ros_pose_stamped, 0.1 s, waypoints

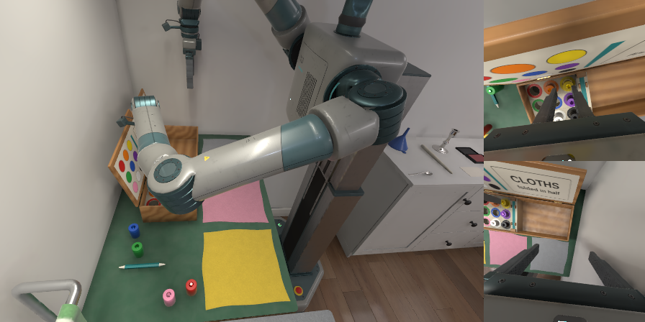R 471 -376 1127, 0 0 -100, 0 -100 0, 128. L 592 -32 912, 1 -1 -100, -7 -100 1, 37. Camera 429 639 1546, -17 -74 -65, -98 13 12
right_pose: {position: {x: 0.4709, y: -0.3759, z: 1.1270}, orientation: {x: -1.000, y: 0.000, z: 0.001, w: 0.000}}
right_gripper: {position: 0.1280}
left_pose: {position: {x: 0.5920, y: -0.0316, z: 0.9122}, orientation: {x: 0.999, y: -0.033, z: 0.005, w: 0.004}}
left_gripper: {position: 0.0370}

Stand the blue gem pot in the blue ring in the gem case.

right_pose: {position: {x: 0.4709, y: -0.3750, z: 1.1274}, orientation: {x: -1.000, y: 0.000, z: 0.001, w: 0.000}}
left_pose: {position: {x: 0.5882, y: 0.0039, z: 0.9229}, orientation: {x: 0.985, y: -0.171, z: 0.012, w: 0.017}}
